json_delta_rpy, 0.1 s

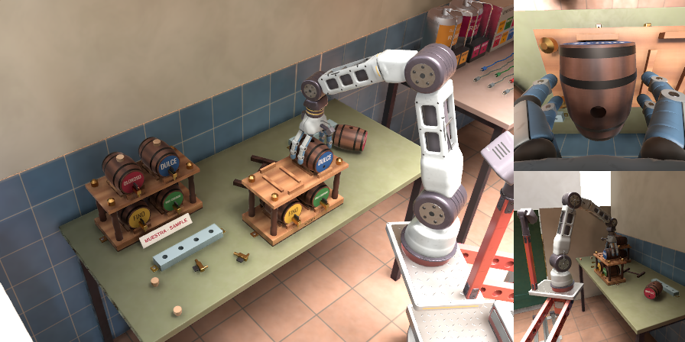R 642 -303 251, 0 0 -100, 81 59 0, 118, tips 18 -67 147, 18 67 147, -18 67 147, -18 -67 146. Base. Camera 925 1134 1329, -5 -78 -63, -100 6 0

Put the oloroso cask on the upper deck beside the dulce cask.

{"arm": {"position": {"x": -0.3, "y": -0.7, "z": 14.8}, "grip": 0.95}}
